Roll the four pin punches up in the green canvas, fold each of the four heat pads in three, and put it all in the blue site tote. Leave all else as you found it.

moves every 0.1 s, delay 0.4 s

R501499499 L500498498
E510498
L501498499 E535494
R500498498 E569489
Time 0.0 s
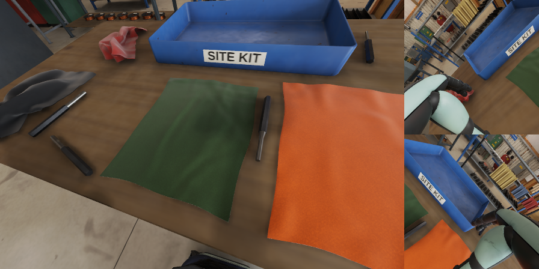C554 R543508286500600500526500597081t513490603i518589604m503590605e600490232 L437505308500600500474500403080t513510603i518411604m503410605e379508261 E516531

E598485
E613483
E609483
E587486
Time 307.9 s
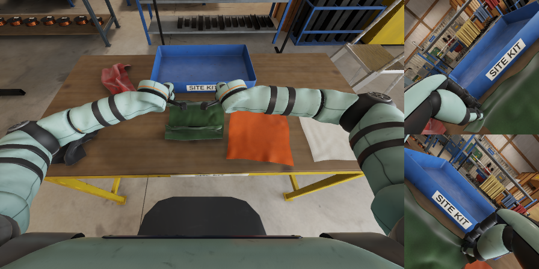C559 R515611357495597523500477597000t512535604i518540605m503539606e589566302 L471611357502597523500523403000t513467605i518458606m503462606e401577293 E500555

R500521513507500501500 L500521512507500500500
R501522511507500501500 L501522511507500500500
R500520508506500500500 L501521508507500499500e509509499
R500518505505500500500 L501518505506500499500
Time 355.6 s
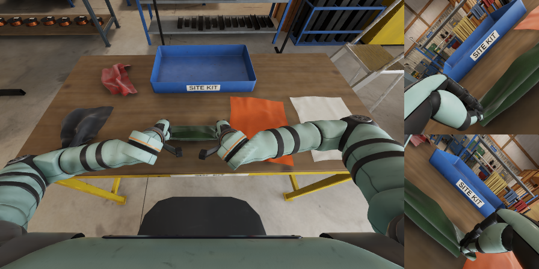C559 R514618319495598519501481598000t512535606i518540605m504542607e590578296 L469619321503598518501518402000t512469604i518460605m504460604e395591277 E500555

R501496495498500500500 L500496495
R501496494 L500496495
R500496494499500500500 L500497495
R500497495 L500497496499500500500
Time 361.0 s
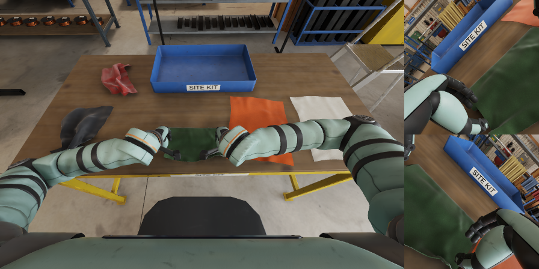C559 R514620313495600499500501600028t513519604i518559605m503560605e591577296 L469620314504600500500500400028t513481604i518440605m503440605e395592276 E500555

hold
L500499499
hold
hold
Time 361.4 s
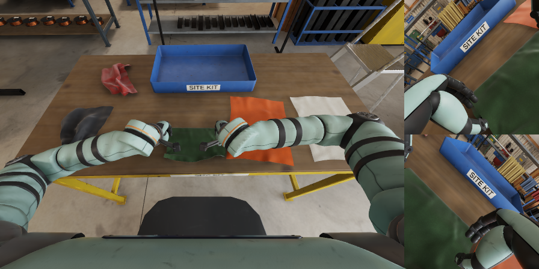C559 R514619318493600499500501600028t513519604i518559605m503560605e592575297 L469619318506600500500500400028t513481604i518440605m503440605e395591277 E500555

Lt500503501i500496501m500504498
Lt500512502i499486502m500514489
Lt500522500i496477500m501520475
Lt500524499i495477498m502519463
Lt500519497i496484497
Lm501503485
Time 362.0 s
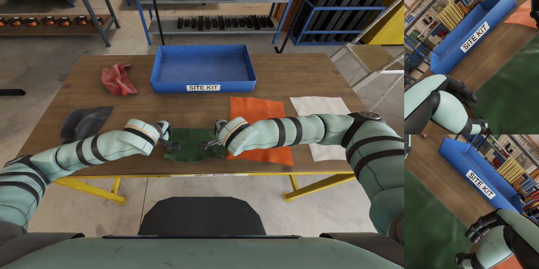C559 R514619318493600500500500600028t513519604i518559605m503560605e592575297 L469619318507600500500500400029t513482605i518439605m503440605e394591277 E500555

Li500497499m500502494
Lm500500496
hold
hold
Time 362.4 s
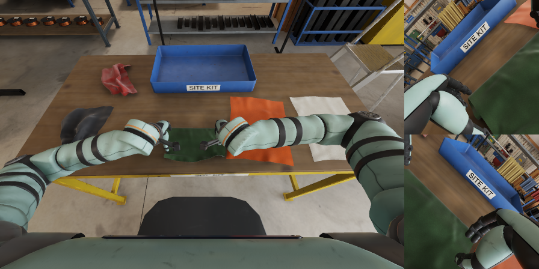C559 R514619318493600500500500600028t513519604i518559605m503560605e592575297 L469619318507600500500500400054t512505605i513414605m505463570e394591277 E500555

Rt500497501i500505501m500496499
Rt499488502i498514502m501486489
Rt500479501i497523500m501480475
Rt500475499i496523498m502481463
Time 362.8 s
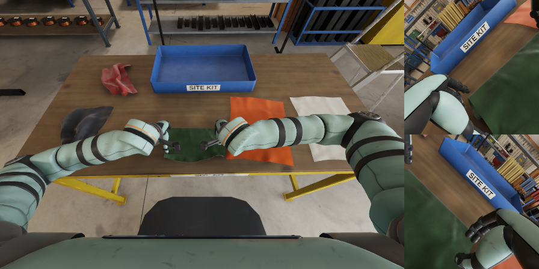C559 R514619318493600500500500600028t513519604i518559605m503560605e592575297 L469619318507600500500500400060t512510603i513411604m505463563e394591277 E500555

Rt501480498i497517497
hold
Rt500495499m500498494
Rm500500496
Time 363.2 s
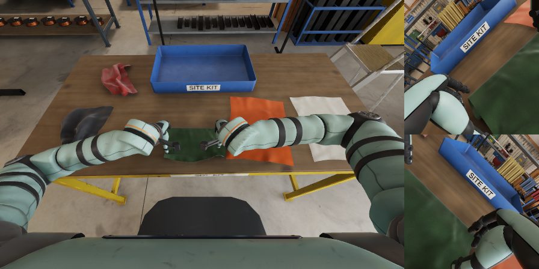C559 R514619318493600500500500600042t512505606i516576607m504543588e592575297 L469619318507600500500500400060t512510603i513411604m505463563e394591277 E500555

R500499499 L501499500
R499500502500500501500m500501498 L502500502500499499500
R497501505500500502500 L503501505500499498500
R495502508500499504500 L505502508500500496500
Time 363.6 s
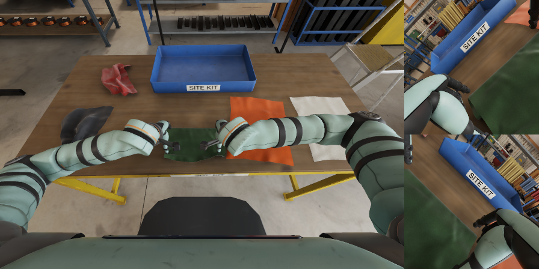C559 R514619318493600500500500600060t513489603i513589604m505536565e592575297 L469619318507600500500500400060t512510603i513411604m505463563e394591277 E500555

R494503510501499505500 L506503510500500495500
R493503511501500505500 L506503510500500495500
R493503511500500505500 L506503510500500495500
R494503511500499505500 L505503511501499495500
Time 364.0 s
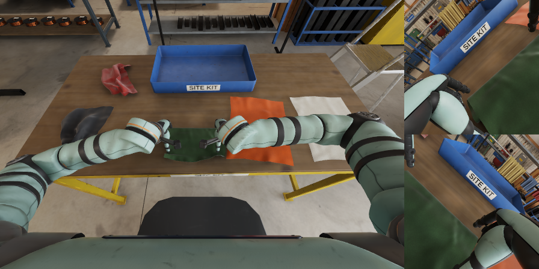C559 R513620320491600499500501600061t513489603i513589604m505537563e592576297 L470620320509600500501500400060t512510603i513411604m505463563e395591278 E500555

R494503511500499505500 L505503511501499495500
R493503511500500505500 L506503511501499495500
R493503511501500505500 L506503510500500495500
R494502509501500505500 L505503509500500496500e501499503
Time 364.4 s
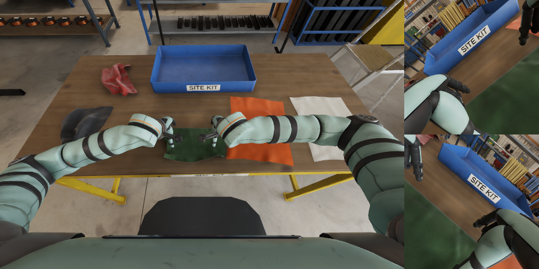C559 R509622326484599500499500600061t513489603i513589604m505537563e591577296 L473622325516599499501499400060t512510603i513411604m505463563e396591278 E500555

R495502507500499504500 L504502507501500496500
R497501506500499503500 L503501505
R498500504501500502500 L502500504500499498500
hold
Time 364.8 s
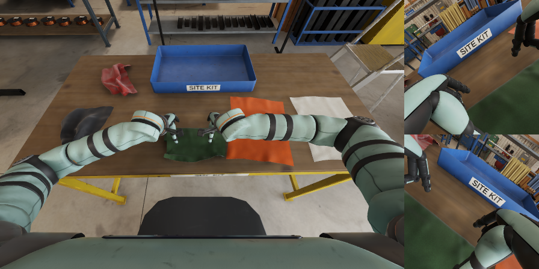C559 R506624331477597500498500600061t513489603i513589604m505537563e591578296 L475624330524597500502499400060t512510603i513411604m505463563e397592278 E500555

L501499499
hold
hold
R500501499 L500500499
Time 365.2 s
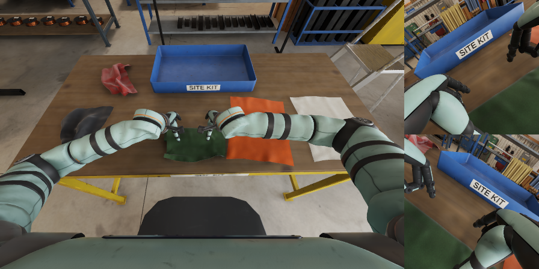C559 R504625334473596500498500600061t513489603i513589604m505537563e590579295 L477625333527596500503499400060t512510603i513411604m505463563e397592279 E500555

R500503499 L500502499501501500500
R500505499 L500505500
R501507499500501500500 L500507500
R501507500 L501507500
R500507500 L501507500501501500500
R500508499500501501500 L500506499
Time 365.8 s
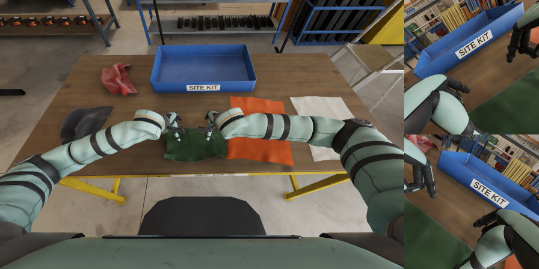C559 R504626334473596500498499600061t513489603i513589604m505537563e590580295 L477626333527596500502500400060t512510603i513411604m505463563e397593278 E500555

R501507499e499502499 L500506499
R501506499 L500506500501500500500
R500505499 L501505500
R500504499 L501503499
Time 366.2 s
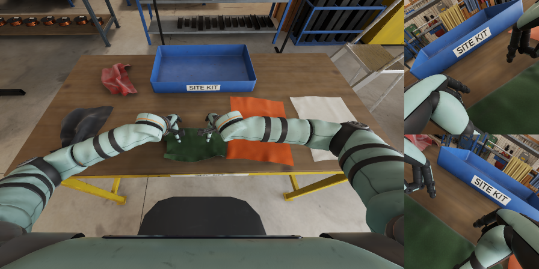C559 R504630334473596500499500600061t513489603i513589604m505537563e590582294 L477630333527596501501501400060t512510603i513411604m505463563e398594277 E500555

R501502499 L500502499
L500500499
R500499499
hold
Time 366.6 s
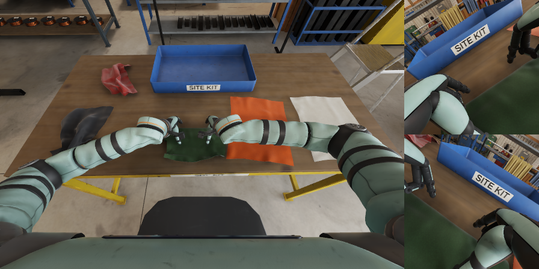C559 R505633334472596500500500600061t513489603i513589604m505537563e590583293 L477633334527596502501502400060t512510603i513411604m505463563e398595276 E500555

hold
hold
L500499499
R500499499
L500500499
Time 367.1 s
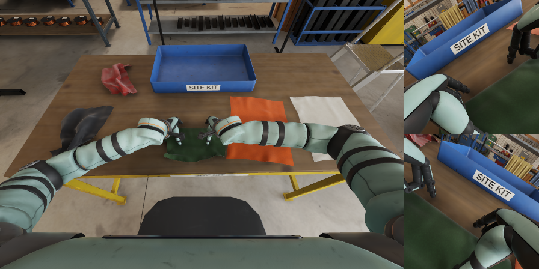C559 R505634334472596500500500600061t513489603i513589604m505537563e590584293 L477634334528596502501502400060t512510603i513411604m505463563e398596276 E500555

hold
R501500499 L501500499
hold
L500500499
Lt501500500
hold
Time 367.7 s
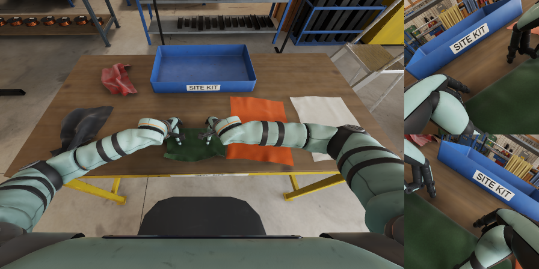C559 R505634334472596500500500600061t513489603i513589604m505537563e590584293 L477634334528596502501502400060t512510603i513411604m505463563e398596275 E500555

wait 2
R500498499t499508501i499495501 Lt500491500i500505501
R500498498t500511499i500490499 L501499498501500500500t500489498i500510498
R500499497t500513494i500489496 Li499511496
R500499497t500510494i500493495 L500499497t499492495i500507495
R500499497t500507494i500496494 L500500497t499494495i500504494
R500500497t503500499i500497501 L500500497t499493499i500504500m500500499
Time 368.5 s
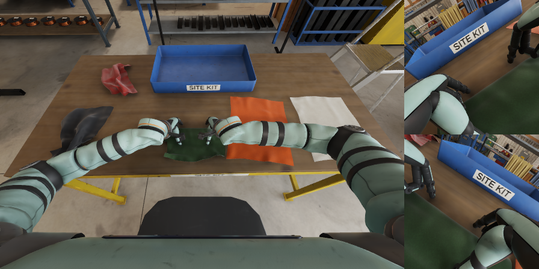C559 R505634334472596500500500600058t513491603i513586605m505537563e590584293 L477635333528596501501501400056t513508603i513414605m505463563e398596276 E500555

R500500497t503499503i500489502m500499498 L500499496t500487499i501511499m500500497
R500500496t503508502i501482500m500500497 L501499496t500483498i501516498
R500502496t500514499i501480495m500500497 L501500496m500500497
R499502495m500500497 L500501496t501485497i501516497m500500497
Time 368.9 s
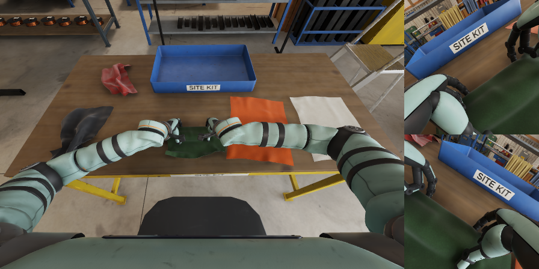C559 R505634333472596500500500600034t508511603i513577599m505538562e590584293 L477635333528596502501502400041t513498598i513425599m505463563e398596275 E500555

R499502495t500514499m500500497 L500501496
R499502495i501487496 L501501497t501487498i501515498m500500497
Ri502487497m500500497 L501501497t501488498i501514498
R499501497 Lt501489499i501514498m500500497
